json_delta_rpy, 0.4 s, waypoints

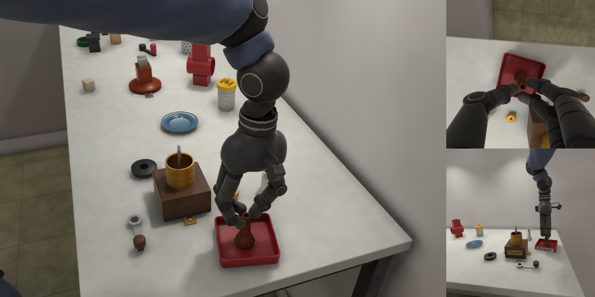R 734 -642 80, -6 -2 -100, -97 22 5, 6, tips 0 -16 176, 15 19 178, -15 5 175. Base. Camera 408 -1071 618, 43 68 -59, 85 -53 2

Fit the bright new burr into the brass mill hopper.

{"arm": {"position": {"x": -0.1, "y": 0.1, "z": 0.2}, "grip": 0.19, "thumb": {"thumb_x": 0.0, "thumb_y": -11.0, "thumb_z": 1.0}, "index": {"index_x": 0.0, "index_y": 6.3, "index_z": 0.1}, "middle": {"middle_x": 0.0, "middle_y": 19.3, "middle_z": 3.8}}}
